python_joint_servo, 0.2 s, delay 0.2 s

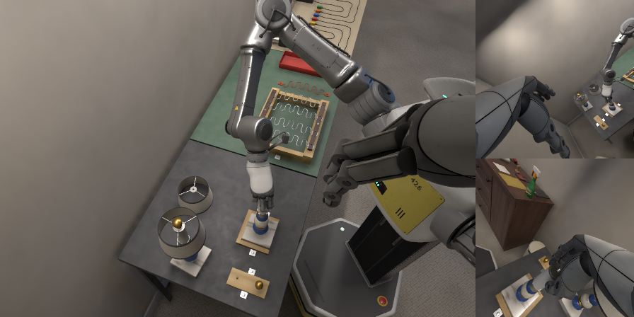R joints 114 75 -129 124 -44 21 131, 452 -138 1039, -1 1 -100, 23 97 0, 31, tips 14 26 134, 26 73 135, 7 72 135, -11 46 60. L joints 143 56 -62 50 118 -114 6, 484 203 1665, 0 0 -100, -70 71 0, 104, tips 9 10 133, 25 -112 135, 6 -113 135, -11 -113 131. Torso joints 730. Base. Camera 666 278 1915, -17 -55 -82, -95 32 -1
right.servo_j([1.989, 1.300, -2.254, 2.169, -0.774, 0.363, 2.294])
right.gripper.move(0.031)
right.move_thumb(0.014, 0.026, 0.134)
right.move_index(0.026, 0.073, 0.135)
right.move_middle(0.007, 0.072, 0.135)
right.move_ring(-0.011, 0.046, 0.060)
left.servo_j([2.493, 0.969, -1.079, 0.873, 2.068, -1.993, 0.097])
left.gripper.move(0.104)
left.move_thumb(0.009, 0.010, 0.133)
left.move_index(0.025, -0.112, 0.135)
left.move_middle(0.006, -0.113, 0.135)
left.move_ring(-0.011, -0.113, 0.131)
torso.move(0.730)
base.move(0.000, 0.000, 0.000)

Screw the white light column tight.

right.servo_j([1.736, 1.162, -1.913, 1.908, -0.616, 1.003, 1.509])
right.gripper.move(0.038)
right.move_thumb(0.013, 0.023, 0.134)
right.move_index(0.026, 0.077, 0.135)
right.move_middle(0.007, 0.078, 0.135)
right.move_ring(-0.011, 0.045, 0.063)
left.servo_j([2.493, 0.972, -1.079, 0.878, 2.070, -1.992, 0.098])
